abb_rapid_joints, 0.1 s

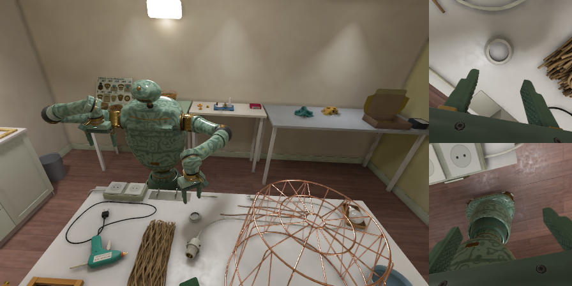R joints 127 45 -79 121 -107 132 -147, 372 -175 241, 0 0 -100, 0 -100 0, 110. L joints 116 45 -100 78 134 -110 102, 592 314 114, 3 0 -100, 56 -83 2, 58. Torso joints 247. Base. Camera 1253 419 794, -86 -2 -51, -4 100 3
T_ROB_R: MoveAbsJ [126.9,45.4,-78.6,121.2,-107.1,132.0,-146.7], vmax, fine, tool0;
T_ROB_R: g_MoveTo 110.0;
T_ROB_L: MoveAbsJ [115.9,45.3,-100.3,78.5,134.3,-110.1,101.9], vmax, fine, tool0;
T_ROB_L: g_MoveTo 57.8;
Set_torso [247.1];
Set_base [0.0,0.0,0.0];

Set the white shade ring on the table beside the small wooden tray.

T_ROB_R: MoveAbsJ [126.9,45.4,-78.6,121.2,-107.1,132.1,-146.7], vmax, fine, tool0;
T_ROB_L: MoveAbsJ [112.3,44.2,-100.9,73.4,132.3,-107.3,102.6], vmax, fine, tool0;
